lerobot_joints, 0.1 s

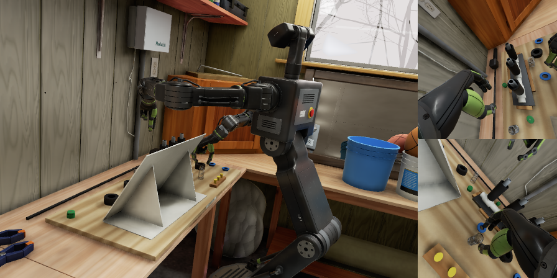R joints 60 7 -96 110 23 -79 72, 340 123 107, 1 0 -100, 82 57 1, 41, tips 15 19 125, 24 74 126, 6 75 125, -10 40 66, -21 39 59. L joints 85 70 -87 96 103 -55 -25, 504 314 251, 0 0 -100, -69 72 0, 35, tips 15 -22 124, 23 -71 125, 7 -72 125, -9 -40 66, -22 -39 60. Torso joints 455. Base. Camera -573 1315 584, 58 -78 -24, -78 -62 12
{"right_j1.pos": 60.1, "right_j2.pos": 7.3, "right_j3.pos": -95.7, "right_j4.pos": 110.3, "right_j5.pos": 23.5, "right_j6.pos": -79.2, "right_j7.pos": 72.3, "right_grip.pos": 43, "right_thumb_x.pos": 14.7, "right_thumb_y.pos": 18.9, "right_thumb_z.pos": 124.7, "right_index_x.pos": 24.2, "right_index_y.pos": 74.4, "right_index_z.pos": 125.6, "right_middle_x.pos": 6.0, "right_middle_y.pos": 75.2, "right_middle_z.pos": 125.2, "right_ring_x.pos": -9.6, "right_ring_y.pos": 39.9, "right_ring_z.pos": 65.7, "right_little_x.pos": -21.1, "right_little_y.pos": 39.4, "right_little_z.pos": 59.1, "left_j1.pos": 85.2, "left_j2.pos": 69.6, "left_j3.pos": -86.7, "left_j4.pos": 95.8, "left_j5.pos": 103.0, "left_j6.pos": -54.6, "left_j7.pos": -24.9, "left_grip.pos": 37, "left_thumb_x.pos": 14.9, "left_thumb_y.pos": -21.6, "left_thumb_z.pos": 124.3, "left_index_x.pos": 23.3, "left_index_y.pos": -71.3, "left_index_z.pos": 125.0, "left_middle_x.pos": 6.6, "left_middle_y.pos": -72.1, "left_middle_z.pos": 125.3, "left_ring_x.pos": -9.5, "left_ring_y.pos": -40.0, "left_ring_z.pos": 65.8, "left_little_x.pos": -21.7, "left_little_y.pos": -39.0, "left_little_z.pos": 59.5, "t1.pos": 455.5, "forward.pos": 0.0, "left.pos": 0.0, "turn_left.pos": 0.0}

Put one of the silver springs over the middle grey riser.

{"right_j1.pos": 59.4, "right_j2.pos": 7.2, "right_j3.pos": -96.3, "right_j4.pos": 110.1, "right_j5.pos": 22.7, "right_j6.pos": -79.1, "right_j7.pos": 72.6, "right_grip.pos": 43, "right_thumb_x.pos": 14.8, "right_thumb_y.pos": 18.2, "right_thumb_z.pos": 124.7, "right_index_x.pos": 24.2, "right_index_y.pos": 74.5, "right_index_z.pos": 125.6, "right_middle_x.pos": 6.0, "right_middle_y.pos": 75.2, "right_middle_z.pos": 125.1, "right_ring_x.pos": -9.6, "right_ring_y.pos": 39.9, "right_ring_z.pos": 65.6, "right_little_x.pos": -20.9, "right_little_y.pos": 39.3, "right_little_z.pos": 59.1, "left_j1.pos": 85.2, "left_j2.pos": 69.5, "left_j3.pos": -86.7, "left_j4.pos": 95.7, "left_j5.pos": 103.0, "left_j6.pos": -54.5, "left_j7.pos": -25.0, "left_grip.pos": 37, "left_thumb_x.pos": 15.0, "left_thumb_y.pos": -21.4, "left_thumb_z.pos": 124.3, "left_index_x.pos": 23.2, "left_index_y.pos": -71.4, "left_index_z.pos": 125.0, "left_middle_x.pos": 6.6, "left_middle_y.pos": -72.2, "left_middle_z.pos": 125.3, "left_ring_x.pos": -9.5, "left_ring_y.pos": -40.4, "left_ring_z.pos": 65.5, "left_little_x.pos": -21.4, "left_little_y.pos": -39.2, "left_little_z.pos": 58.8, "t1.pos": 455.5, "forward.pos": 0.0, "left.pos": 0.0, "turn_left.pos": 0.0}
